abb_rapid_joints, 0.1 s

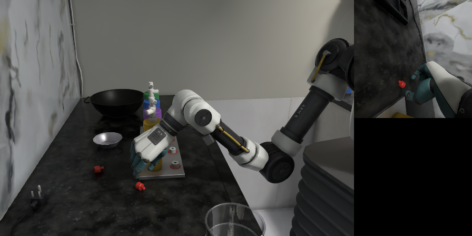R joints 27 4 109 4 -89 -39, 555 -268 64, 23 -37 -90, 85 52 0, 22, tips 15 21 124, 15 73 125, 6 44 74, -10 40 66, -21 39 59. Torso joints 323. Base. Camera 684 424 503, -29 -88 -37, -95 31 0
MoveAbsJ [26.7,3.5,109.4,4.1,-88.9,-38.9], vmax, fine, tool0;
g_MoveTo 22.3;
Set_thumb [15.2,21.1,123.9];
Set_index [15.4,72.9,125.1];
Set_middle [6.1,43.9,74.5];
Set_ring [-9.9,40.2,66.0];
Set_little [-21.4,39.2,59.5];
Set_torso [322.7];
Set_base [0.0,0.0,0.0];

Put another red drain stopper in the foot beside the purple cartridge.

MoveAbsJ [26.5,3.6,109.4,4.3,-88.8,-38.8], vmax, fine, tool0;
g_MoveTo 22.1;
Set_thumb [15.3,20.9,123.9];
Set_index [15.3,72.9,125.0];
Set_middle [6.0,43.9,74.2];
Set_ring [-9.9,39.9,65.6];
Set_little [-21.0,38.6,58.7];
